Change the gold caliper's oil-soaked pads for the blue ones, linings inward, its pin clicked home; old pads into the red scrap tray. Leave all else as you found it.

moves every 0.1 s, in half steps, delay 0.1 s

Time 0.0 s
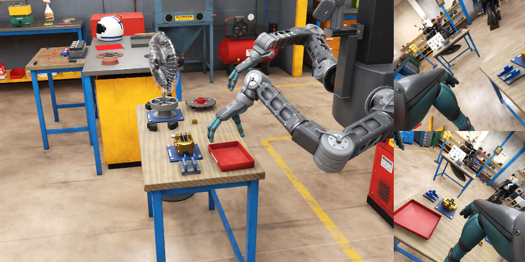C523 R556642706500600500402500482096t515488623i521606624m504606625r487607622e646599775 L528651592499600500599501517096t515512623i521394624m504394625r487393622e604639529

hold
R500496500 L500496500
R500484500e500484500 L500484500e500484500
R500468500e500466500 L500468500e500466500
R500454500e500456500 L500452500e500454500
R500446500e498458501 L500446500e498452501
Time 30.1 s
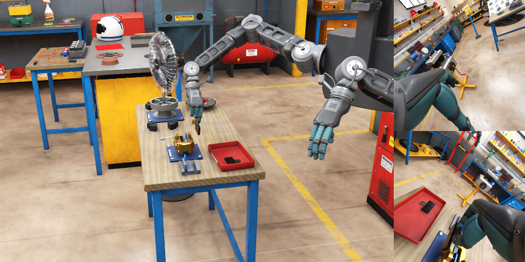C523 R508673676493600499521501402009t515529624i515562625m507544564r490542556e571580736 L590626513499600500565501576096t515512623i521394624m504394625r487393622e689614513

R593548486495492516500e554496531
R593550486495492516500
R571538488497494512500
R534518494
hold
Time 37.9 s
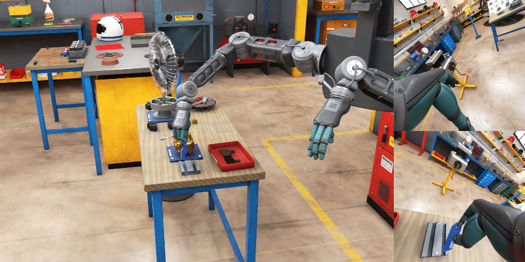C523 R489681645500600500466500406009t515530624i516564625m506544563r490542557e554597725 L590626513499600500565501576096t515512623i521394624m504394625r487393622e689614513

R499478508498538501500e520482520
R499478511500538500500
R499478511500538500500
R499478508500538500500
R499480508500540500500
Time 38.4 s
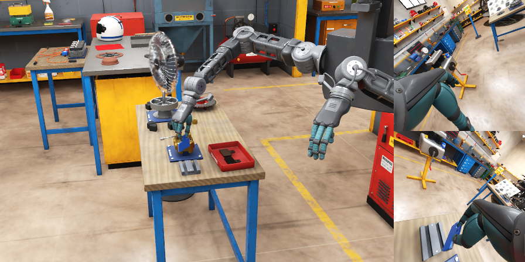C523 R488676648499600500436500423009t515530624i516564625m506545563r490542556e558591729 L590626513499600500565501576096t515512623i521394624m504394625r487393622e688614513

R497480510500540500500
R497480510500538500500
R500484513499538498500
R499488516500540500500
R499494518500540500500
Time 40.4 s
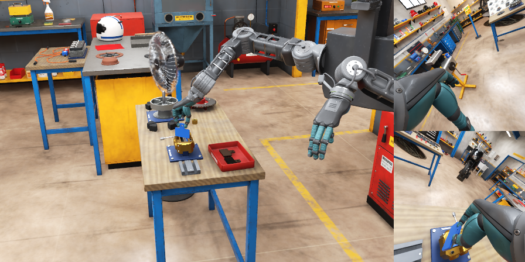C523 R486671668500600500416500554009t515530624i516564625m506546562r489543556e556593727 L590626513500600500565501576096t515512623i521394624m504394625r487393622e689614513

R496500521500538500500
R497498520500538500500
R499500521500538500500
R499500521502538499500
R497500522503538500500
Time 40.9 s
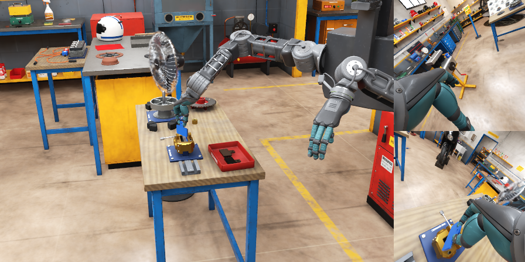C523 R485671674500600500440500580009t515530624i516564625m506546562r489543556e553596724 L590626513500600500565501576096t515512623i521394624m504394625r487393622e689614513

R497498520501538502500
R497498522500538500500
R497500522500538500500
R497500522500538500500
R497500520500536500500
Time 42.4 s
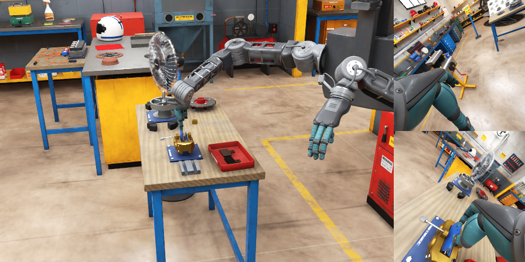C523 R483680682506600501483500598009t515530624i516564625m506546562r489543556e547604716 L590626513500600500565501576096t515512623i521394624m504394625r487393622e689614513

R500530500
R500530500
R498528501
R498526501
R501516502
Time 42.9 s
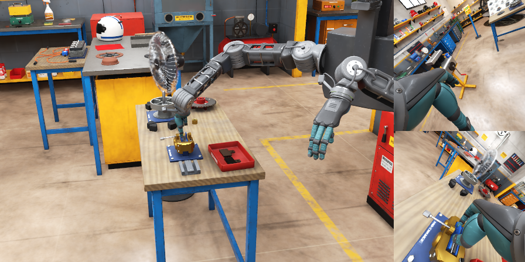C523 R483688681506600500482501598009t515530624i516564625m506546562r489543556e546606714 L590626513500600500565501576096t515512623i521394624m504394625r487393622e689614513

R501504502
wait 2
Rt501507498i500494498
Rt500499500i500499500
Rt500498500i500502500
Rt500496500i500504500
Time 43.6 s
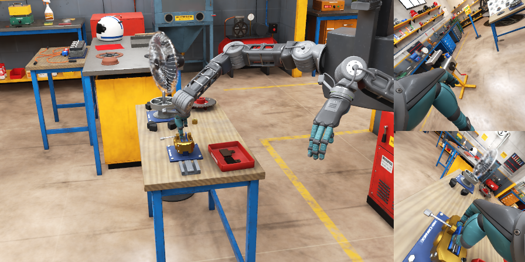C523 R483689682505600500482501598012t515528624i515564625m506546562r489543556e546606714 L590626513499600500565501576096t515512623i521394624m504394625r487393622e689614513

Rt500494500i500507500m500500502r500499502
Rm500498507r500499505
Rt500497500i500503500m500498507
Rm500499508r501499505
R485500497500500503500m500500505r501499505
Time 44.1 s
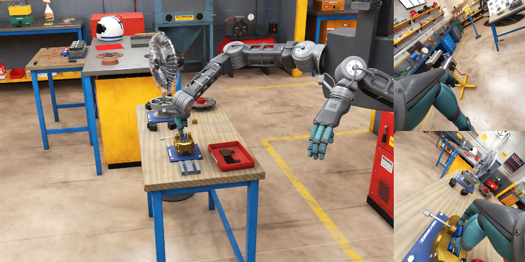C523 R483689682506600501482500598020t515522624i515571625m506543569r489542560e546607714 L590626513499600500565501576096t515512623i521394624m504394625r487393622e689614513

R460500493499500508500m500499503
R440500488499498508500m500500502r500499503
R435504487499498506500r500499502
R435506487
R433508488
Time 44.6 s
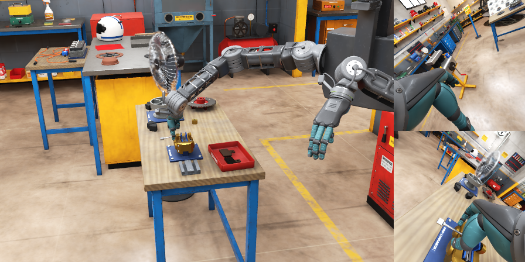C523 R470690679501600500482500598020t515522624i515571625m506543574r490540566e542613706 L590626513500600500565501576096t515512623i521394624m504394625r487393622e689614513

R437508488
R445508484
R464504477
R489502466
R510500470
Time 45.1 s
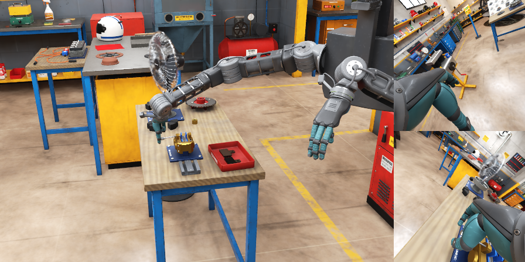C523 R457691674501600500482501598020t515522624i515571625m506543574r490540566e538619692 L590626513500600500565501576096t515512623i521394624m504394625r487393622e689614513

R523500484
R530498500
R534496504
R532494506
R529494505
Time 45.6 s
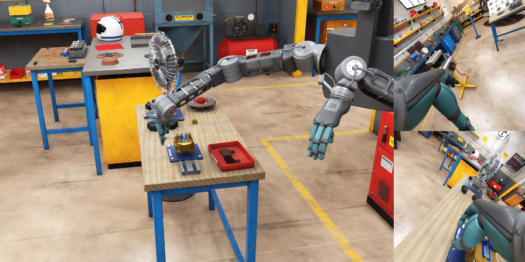C523 R463690672500600500482500598020t515522624i515571625m506543574r490540566e540617699 L590626513499600500565501576096t515512623i521394624m504394625r487393622e689614513

R524494504
R522494503
R525498503
R532502506i498500500
R536502508i497499500
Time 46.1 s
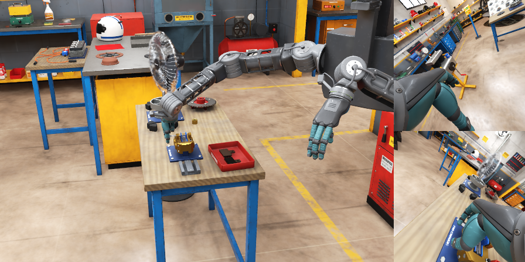C523 R469689672499600499481501598020t515522624i518572626m506543574r490540566e542614704 L590626513499600500565501576096t515512623i521394624m504394625r487393622e689614513

R535500509i496499500
R529502508
R521502504i496499499
hold
hold
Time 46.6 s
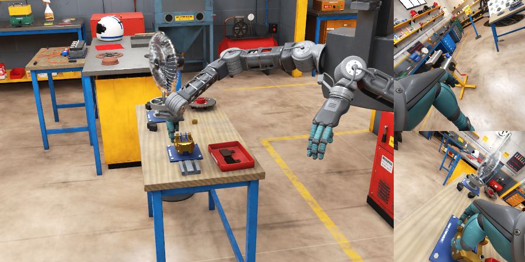C523 R473689673499600499480501598021t515522624i517572626m506543574r490540566e543612707 L589626513499600500565501576096t515512623i521394624m504394625r487393622e689614513

Ri496498499
hold
Ri495497499
R508494504t500488500i493511498
R493478500t500487500i492514498
R494452502i492515498
R507428510i494512499
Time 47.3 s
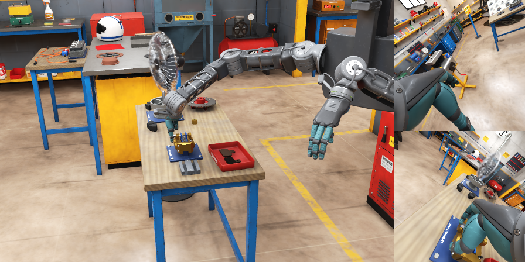C523 R472684673500600500481501598038t515511624i512585625m506543574r490540566e543612707 L590626513500600500565501576096t515512623i521394624m504394625r487393622e689614513

R532422518i500503500
R561432526i502497501
R581446536i503495501
R589450543e551444572
R568462533e544462554
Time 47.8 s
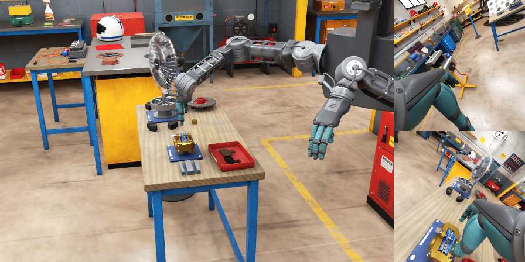C523 R488667681500600500481500598040t515509624i515585625m506543574r490540566e552598722 L590626513499600500565501576096t515512623i521394624m504394625r487393622e689614513

R535482516
hold
hold
hold
hold
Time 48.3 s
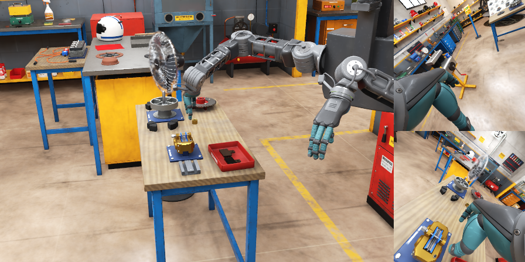C523 R493665683500600500482500598040t515509624i515584625m506543574r490540566e555596726 L590626513499600500565501576096t515512623i521394624m504394625r487393622e688614513

hold
hold
hold
hold
hold
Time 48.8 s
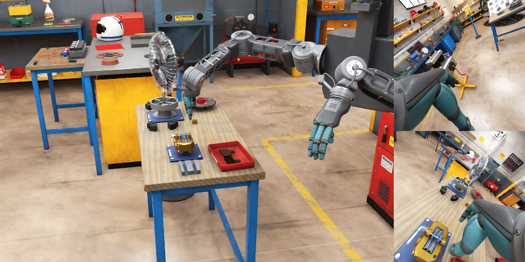C523 R493665683500600500482500598040t515509624i515584625m506543574r490540566e555596726 L590626513500600500565501576096t515512623i521394624m504394625r487393622e688614513

hold
hold
hold
hold
hold
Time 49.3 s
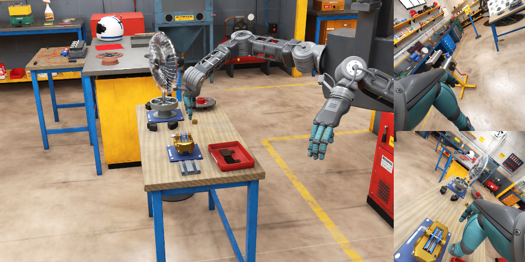C523 R492665683500600500482500598040t515509624i515584625m506543574r490540566e555596726 L590626513499600500565501576096t515512623i521394624m504394625r487393622e688614513

done
